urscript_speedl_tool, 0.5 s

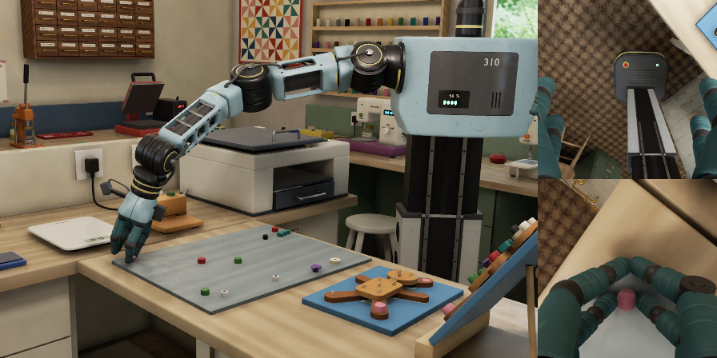R -293 425 1264, -34 94 6, 16 0 99, 0, tips 18 -4 131, 19 8 131, -19 15 131, -19 -17 131. L 567 106 1172, 0 100 0, -100 0 3, 112, tips 19 66 131, 19 -66 131, -19 -66 131, -19 66 131. Base. Camera 455, 0 21 98, 100 -2 0

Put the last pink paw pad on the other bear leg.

speedl(in_tool([-0.025, -0.017, -0.089, 0.01, 0.00, 0.02]), a=5) # right
rq_move(255) # right
set_thumb([0.000, 0.000, 0.000]) # right
set_index([0.000, 0.004, 0.001]) # right
set_middle([0.000, 0.000, 0.000]) # right
set_ring([0.000, 0.000, 0.000]) # right
speedl(in_tool([0.000, 0.000, 0.000, 0.00, 0.00, 0.00]), a=5) # left
rq_move(0) # left
set_thumb([0.000, 0.000, 0.000]) # left
set_index([0.000, 0.000, 0.000]) # left
set_middle([0.000, 0.000, 0.000]) # left
set_ring([0.000, 0.000, 0.000]) # left
set_base([0.000, 0.000, 0.000])
